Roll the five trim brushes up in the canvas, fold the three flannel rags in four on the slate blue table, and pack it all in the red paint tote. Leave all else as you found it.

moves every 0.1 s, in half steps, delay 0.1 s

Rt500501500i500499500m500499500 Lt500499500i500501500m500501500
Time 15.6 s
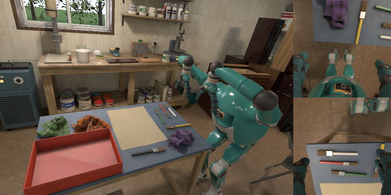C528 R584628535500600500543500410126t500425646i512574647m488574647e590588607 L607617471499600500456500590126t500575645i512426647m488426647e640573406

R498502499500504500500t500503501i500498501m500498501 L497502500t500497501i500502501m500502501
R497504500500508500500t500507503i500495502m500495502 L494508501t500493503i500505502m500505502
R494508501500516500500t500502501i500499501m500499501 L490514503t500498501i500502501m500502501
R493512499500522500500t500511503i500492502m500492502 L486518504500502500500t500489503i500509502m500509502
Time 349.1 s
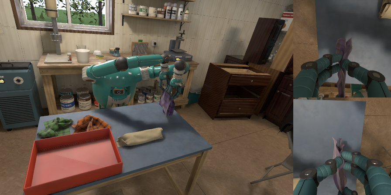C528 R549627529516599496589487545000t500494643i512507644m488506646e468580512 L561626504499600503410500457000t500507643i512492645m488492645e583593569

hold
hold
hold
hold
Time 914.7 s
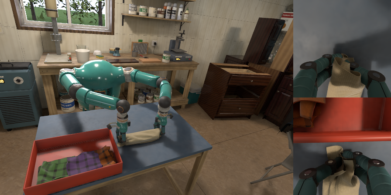C528 R482670428500600500457500590000t500494642i512509645m488509645e413611457 L539668453500600500543500410000t500505641i512492644m488491644e542613527

hold
Rm500487494 Lm500513495
Lt500487494
Li500513494
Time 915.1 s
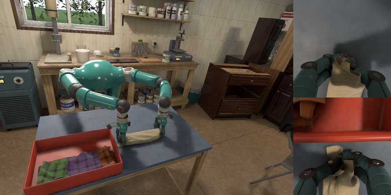C528 R482670428500600500457500590000t500494642i512509645m488509645e413611457 L539668453500600500543500410000t500505641i512493645m488492644e542613527

Lt500486493
Lm500514494
hold
Li500514494
hold
hold
Li500514493
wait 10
Lt500486492
hold
R500498500 L500498500
R500494500 L500494500
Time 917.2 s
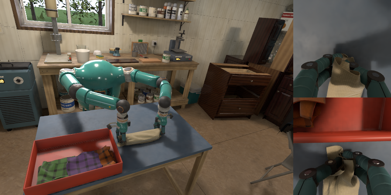C528 R482670428500600500457500590000t500494642i512509645m488509645e413611457 L539668453500600500543500410000t500505642i512492645m488492645e542613527

R500488500502500501500 L500490500502500501500
R500484500 L500484500
R500484500503500500500 L499482502502500501500
R499484502503500500500 L499482502
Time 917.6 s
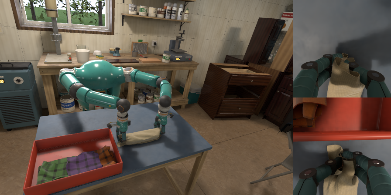C528 R482668428500600501457499590000t500494642i512509645m488509645e414611458 L539666453499600501543501410000t500505642i512493645m488492645e542612526

R499484502502500501500 L499482502503500500500
R499482502502500501500 L500482503
R499484502503500502500 L498484503502500501500
R499486502 L498484503502500501500
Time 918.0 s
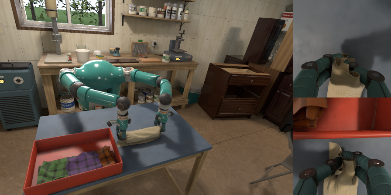C528 R482664429499600503457497590000t500494642i512509645m488509645e415609459 L539662454499600503543503410000t500505642i512493645m488492645e541610526

R500486503502500501500 L500484503502500501500
R498484503503500500500 L500484503502500501500
R498486503 L499484504503500500500
R499486502502500501500 L499484504504500501500
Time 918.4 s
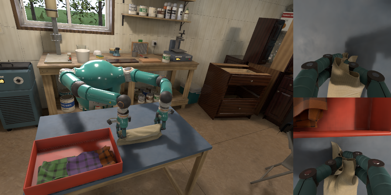C528 R482662429498600504456495590000t500494642i512509645m488509645e416608459 L539659454498600504543504410000t500505642i512493645m488492645e541609526

R499486504 L499486504
R501486506502500501500 L499484504502500501500
R499486504504500501500 L498484506502500501500
R499486504 L498484506502500501500
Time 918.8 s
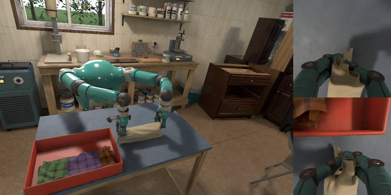C528 R481659430497600505456494590000t500494642i512509645m488509645e416606460 L538656455498600506543506410000t500505642i512493645m488492645e541608525

R498486506502500501500 L498484506502500501500
R498486506 L498484506502500501500
R498488503502502501500 L499488504
R499492502 L500492503503500500500
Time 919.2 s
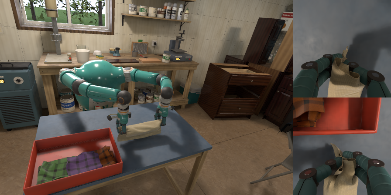C528 R481656431497600507456492590000t500494642i512509645m488509645e417605461 L538653457497600507543508410000t500505642i512493645m488492645e541606526

hold
L500498500
hold
hold
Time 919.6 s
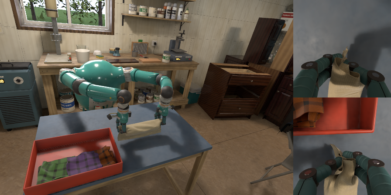C528 R481655431496600508457491590000t500494642i512509645m488509645e417605461 L538652457497600508543509410000t500505642i512493645m488492645e540606525

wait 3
R500498500
R500496500 L499496502
R499492502 L499492502
R499486502 L499486502497500500500
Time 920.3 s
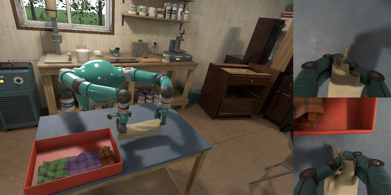C528 R481655431496600508457491590000t500494642i512509645m488509645e417604461 L538651457497600508543509410000t500505642i512493645m488492645e540605525

R499480502498500499500 L499480504
R499476504497500498500 L499476504496500499500
R498474503497500498500 L498474503
R499472502 L499474502498500499500
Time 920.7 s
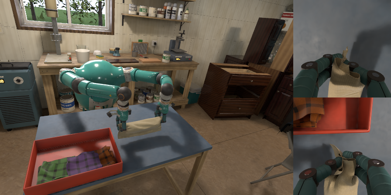C528 R481650432497600506457493590000t500494642i512509645m488509645e416602460 L538647458497600506543506410000t500505642i512493645m488492645e541603527

R500474500498500499500 L499476502498500499500
R500474500496500499500 L499476502497500498500
R499476502 L499476502
R499474502497500498500 L500476500496500499500
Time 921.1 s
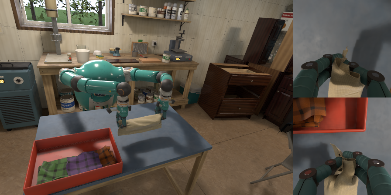C528 R481645432498600504457495590000t500494642i512509645m488509645e415600461 L537643458498600504543505410000t500505642i512493645m488492645e541602527

R498476499497500498500 L500476500496500499500
R497476498496500499500e490480503 L498476499497498498500
R495476496496500499500 L495476496495498496500
R494474495495500496500 L492476494494500498500
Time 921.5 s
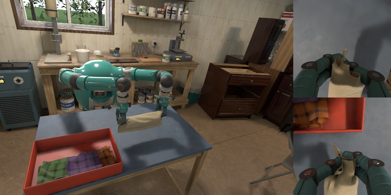C528 R480639432499600501457499590000t500494642i512509645m488509645e414595461 L537637458500600501544501410000t500505642i512493645m488492645e541599528

R491476493495500496500 L492476494494502498500
R492478491496500499500 L492478494496500499500
R495482493496500499500 L494484495497500498500
R497488498 L495490496498500499500
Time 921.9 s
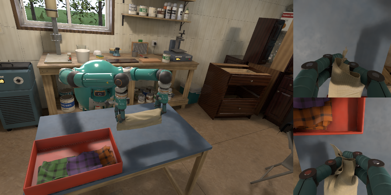C528 R479635430501600498457502590000t500494642i512509645m488509645e412593460 L535632457501600498543498410000t500505642i512493645m488492645e540597528

L497494498
hold
hold
hold
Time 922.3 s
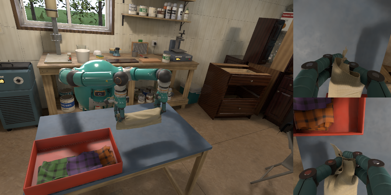C528 R478634430501600497457503590000t500494642i512509645m488509645e411592460 L535631456502600497543497410000t500505642i512493645m488492645e539596528

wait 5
B500499500
B500498500
B500497500
B500497500
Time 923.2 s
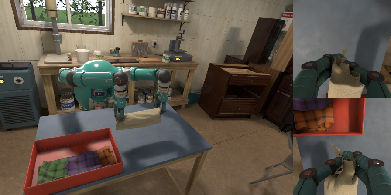C528 R478634430501600497457503590000t500494642i512509645m488509645e411592460 L534631456502600497543497410000t500505642i512493645m488492645e539596527

B500497500
B500497500
B500497500
B500496500
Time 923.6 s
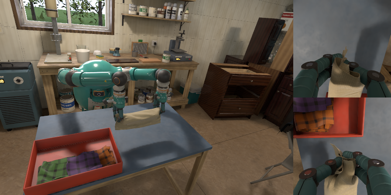C528 R477634429501600497457503590000t500494642i512509645m488509645e409592459 L533631455502600497543497410000t500505642i512493645m488492645e538596527

B500496500
B500495500
B500495500
B500495500
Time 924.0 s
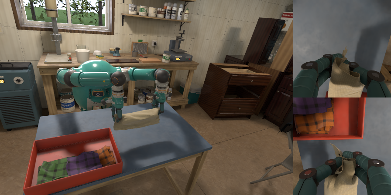C528 R475634428501600497457503590000t500494642i512509645m488509645e408592459 L531631454502600497543497410000t500505642i512493645m488492645e536596526

B500495500
B500495500
B500495500
B500495499
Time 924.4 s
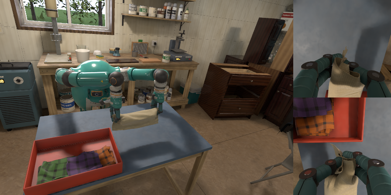C528 R473634427501600497457503590000t500494642i512509645m488509645e405592458 L529631453502600497543497410000t500505642i512493645m488492645e534596525

B500494499
B500494500
B500495500
B500495500
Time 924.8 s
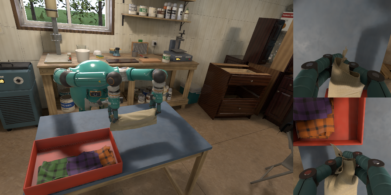C528 R470634426501600497457503590000t500494642i512509645m488509645e403592457 L527631452502600497543497410000t500505642i512493645m488492645e532596524

B500495500
B500495500
B500495500
B500495500
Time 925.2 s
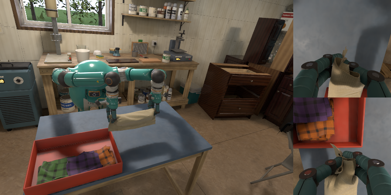C528 R469634425501600497457503590000t500494642i512509645m488509645e401592456 L525631451502600497543497410000t500505642i512493645m488492645e530596523

B500496500
B500497500
B500497500
B500497500
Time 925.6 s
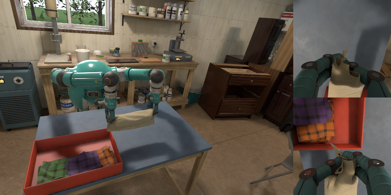C528 R467634425501600497457503590000t500494642i512509645m488509645e400592455 L523631451502600497543497410000t500505642i512493645m488492645e528596522

B500497500
B500497500
hold
B500498500
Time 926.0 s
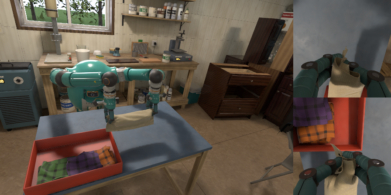C528 R466634424501600497457503590000t500494642i512509645m488509645e399592455 L522631450502600497543497410000t500505642i512493645m488492645e527596522

hold
hold
hold
hold
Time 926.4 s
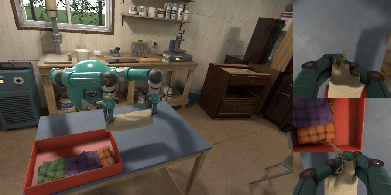C528 R465634424501600497457503590000t500494642i512509645m488509645e398592454 L522631450502600497543497410000t500505642i512493645m488492645e527596522

B500499500
hold
B500498500
B500498500
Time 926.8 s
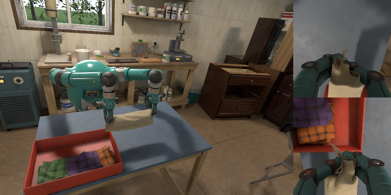C528 R465634424501600497457503590000t500494642i512509645m488509645e398592454 L522631450502600497543497410000t500505642i512493645m488492645e526596522

B500497500
B500497500
B500497500
B500497500
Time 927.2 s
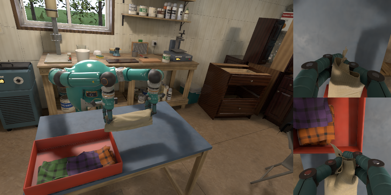C528 R464634423501600497457503590000t500494642i512509645m488509645e397592454 L521631449502600497543497410000t500505642i512493645m488492645e525596521

B500496500
B500495500
B500495500
B500495500
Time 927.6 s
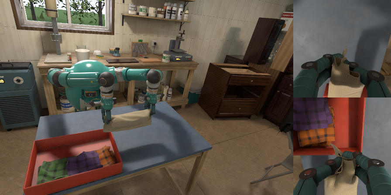C528 R462634423501600497457503590000t500494642i512509645m488509645e395592453 L519631449502600497543497410000t500505642i512493645m488492645e524596520

B500495500
B500495500
B500495499
B500495499
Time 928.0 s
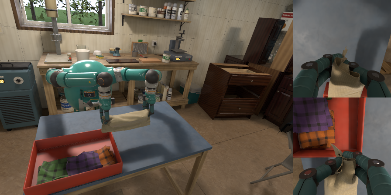C528 R460634422501600497457503590000t500494642i512509645m488509645e393592452 L517631448502600497543497410000t500505642i512493645m488492645e522596520

B500495500
B500495500
B500494500
B500494500
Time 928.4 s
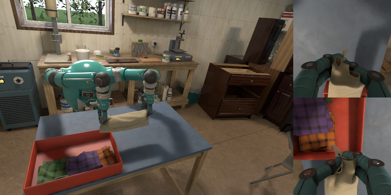C528 R458634421501600497457503590000t500494642i512509645m488509645e391592451 L514631447502600497543497410000t500505642i512493645m488492645e519596518

B500495500
B500495500
B500495500
B500495500
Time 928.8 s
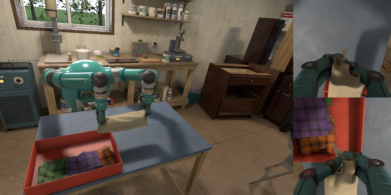C528 R456634420501600497457503590000t500494642i512509645m488509645e389592450 L513631446502600497543497410000t500505642i512493645m488492645e518596518

B500496500
B500496500
B500496500
B500497500
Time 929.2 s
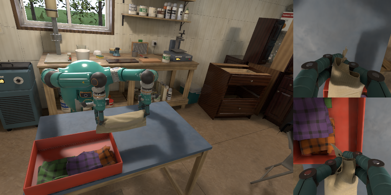C528 R454634419501600497457503590000t500494642i512509645m488509645e387592450 L511631445502600497543497410000t500505642i512493645m488492645e515596517

B500497500
B500497500
hold
B500498500
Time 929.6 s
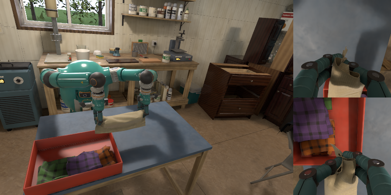C528 R453634418501600497457503590000t500494642i512509645m488509645e386592449 L510631444502600497543497410000t500505642i512493645m488492645e514596516

hold
hold
B500499500
hold
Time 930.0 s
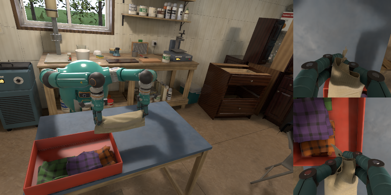C528 R453634418501600497457503590000t500494642i512509645m488509645e386592449 L509631444502600497543497410000t500505642i512493645m488492645e514596516

hold
hold
B500499500
B500498500
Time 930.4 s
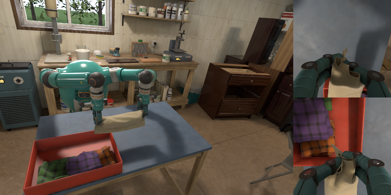C528 R453634418501600497457503590000t500494642i512509645m488509645e385592449 L509631444502600497543497410000t500505642i512493645m488492645e514596516

B500497500
B500497500
B500497500
B500497500
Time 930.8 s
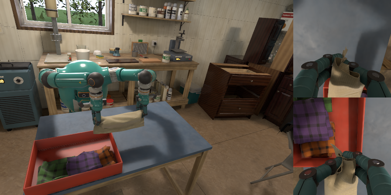C528 R451634418501600497457503590000t500494642i512509645m488509645e384592448 L508631444502600497543497410000t500505642i512493645m488492645e513596515

B500497500
B500496499
B500495499
B500495500
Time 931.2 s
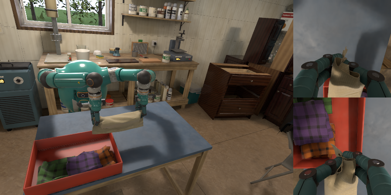C528 R450634417501600497457503590000t500494642i512509645m488509645e383592448 L506631443502600497543497410000t500505642i512493645m488492645e512596515

B500495500
B500495500
B500495500
B500495500
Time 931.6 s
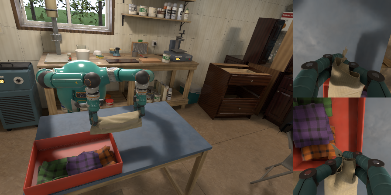C528 R448634416501600497457503590000t500494642i512509645m488509645e381592447 L504631442502600497543497410000t500505642i512493645m488492645e509596514

B500495500
B500495500
B500494500
B500494500
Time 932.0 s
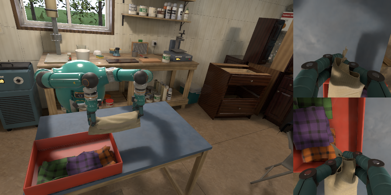C528 R446634415501600497457503590000t500494642i512509645m488509645e379592446 L502631441502600497543497410000t500505642i512493645m488492645e507596513

B500495500
B500495500
B500495500
B500495500
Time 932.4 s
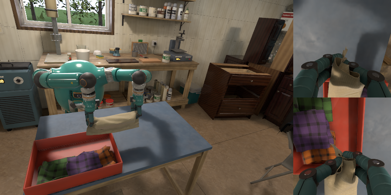C528 R443634414501600497457503590000t500494642i512509645m488509645e376592445 L500631440502600497543497410000t500505642i512493645m488492645e505596512

B500496500
B500496500
B500496500
B500496500
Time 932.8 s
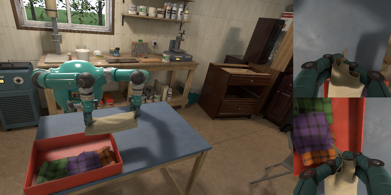C528 R442634414501600497457503590000t500494642i512509645m488509645e374592444 L498631439502600497543497410000t500505642i512493645m488492645e503596511

B500496500
hold
B500498500
B500498500
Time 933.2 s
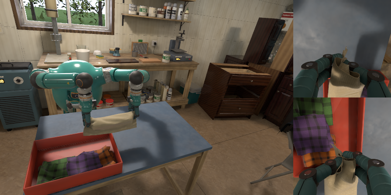C528 R441634413501600497457503590000t500494642i512509645m488509645e373592444 L497631439502600497543497410000t500505642i512493645m488492645e502596511

B500498500
hold
B500499500
hold
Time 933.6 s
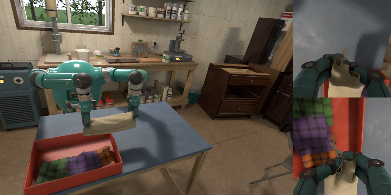C528 R440634413501600497457503590000t500494642i512509645m488509645e373592443 L497631439502600497543497410000t500505642i512493645m488492645e501596510

hold
B500499500
B500498500
B500497500
B500497499
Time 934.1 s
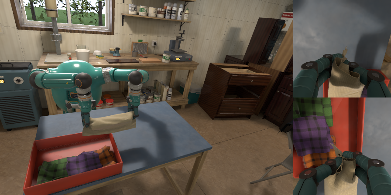C528 R439634412501600497457503590000t500494642i512509645m488509645e372592443 L496631438502600497543497410000t500505642i512493645m488492645e501596510

B500496499
B500496500
B500495500
B500495500
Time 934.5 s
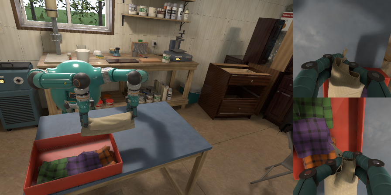C528 R438634412501600497457503590000t500494642i512509645m488509645e371592443 L494631438502600497543497410000t500505642i512493645m488492645e499596509

B500495500
B500495500
B500495500
B500495500
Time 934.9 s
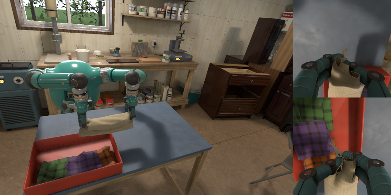C528 R435634411501600497457503590000t500494642i512509645m488509645e368592441 L492631437502600497543497410000t500505642i512493645m488492645e497596508

B500495500
B500496500
B500496500
B500497500
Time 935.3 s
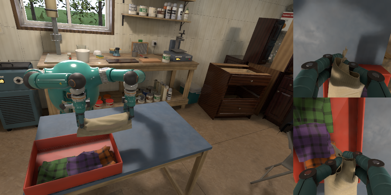C528 R434634410501600497457503590000t500494642i512509645m488509645e367592441 L490631436502600497543497410000t500505642i512493645m488492645e496596507

B500498500
B500498500
hold
hold
